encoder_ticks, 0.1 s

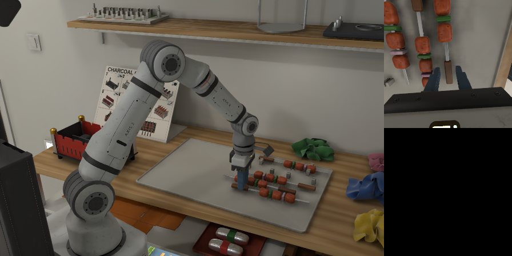R joints 21 32 106 0 42 56, 545 -187 899, 0 0 -100, -98 -22 0, 33. Torso joints 480. Base. Camera -457 -775 1638, 71 57 -42, 61 -79 -3
2287,2409,3254,2046,2528,2689,33,480,0,0,2048

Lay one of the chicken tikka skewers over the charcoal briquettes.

2288,2425,3260,2046,2505,2688,33,480,0,0,2048
